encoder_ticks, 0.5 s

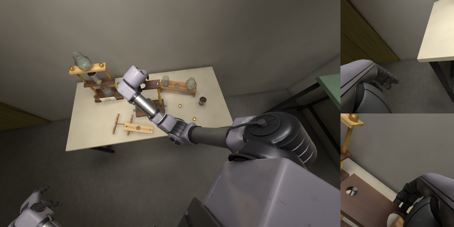R joints 30 -6 86 -31 -89 40, 603 -298 324, 0 0 -100, 71 -70 0, 56, tips 15 11 124, 24 82 125, 5 82 125, -14 81 121, -35 81 109. L joints 21 20 77 22 -62 -5, 592 425 195, 0 0 -100, -100 0 0, 96, tips 15 12 123, 26 -105 124, 5 -106 125, -16 -106 122, -40 -102 103. Torso joints 563. Base. Camera 195 -47 932, 23 -32 -92, -81 -59 0
2394,1976,3026,1694,1039,2498,56,15,11,124,24,82,125,5,82,125,-14,81,121,-35,81,109,2289,2279,2921,2302,1345,1989,96,15,12,123,26,-105,124,5,-106,125,-16,-106,122,-40,-102,103,563,0,0,2048

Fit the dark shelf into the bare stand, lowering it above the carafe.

2395,1976,3025,1694,1039,2498,37,17,41,119,23,65,123,5,71,123,-14,76,121,-34,75,109,2289,2279,2921,2302,1345,1989,96,15,12,123,26,-105,124,5,-106,125,-16,-106,122,-40,-102,103,563,0,0,2048
